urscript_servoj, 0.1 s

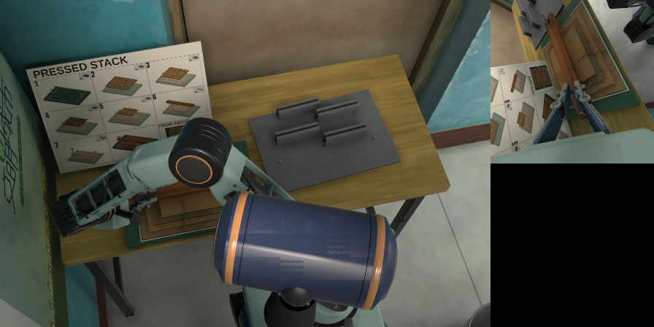R joints -45 47 29 95 -56 79 -154, 365 342 855, 41 -50 -76, -84 13 -53, 11. Torso joints 292. Camera -247 237 2163, 44 -10 -89, -21 -98 0
servoj([-0.7810, 0.8139, 0.5052, 1.6638, -0.9728, 1.3774, -2.6892])
rq_move(235)
set_torso([0.292])

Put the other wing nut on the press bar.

servoj([-0.7995, 0.8303, 0.4971, 1.6763, -1.0080, 1.3756, -2.7019])
rq_move(254)
